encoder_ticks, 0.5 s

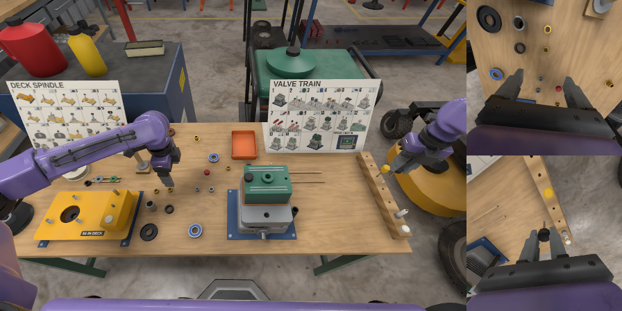R joints 134 77 36 91 -53 -94 -129, 476 -505 191, 1 0 -100, -25 -97 0, 24. L joints 79 53 90 105 -68 -100 -5, 487 212 131, 0 0 -100, 100 2 0, 80. Torso joints 808. Base. Camera 124 0 715, 60 1 -80, 1 -100 0
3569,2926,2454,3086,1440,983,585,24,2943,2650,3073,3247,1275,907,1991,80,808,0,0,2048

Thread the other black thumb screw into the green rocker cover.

3649,2885,2502,3302,1526,876,455,0,2943,2650,3073,3247,1275,908,1991,80,808,0,0,2048
